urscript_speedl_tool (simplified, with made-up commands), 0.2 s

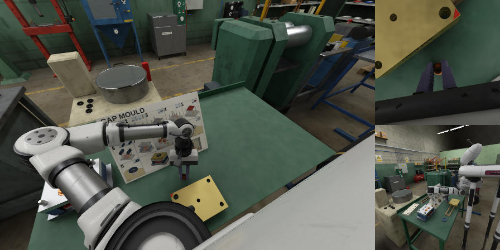R -15 572 235, 0 91 -41, -100 -1 -3, 16. Base. Head -26 47. Camera 604, 0 73 68, 100 0 0

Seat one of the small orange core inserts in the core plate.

speedl(in_tool([0.067, 0.040, -0.155, 0.13, 0.01, -0.28]), a=5)
rq_move(255)
set_base([0.000, 0.000, 0.00])
set_head([0.00, 0.00])
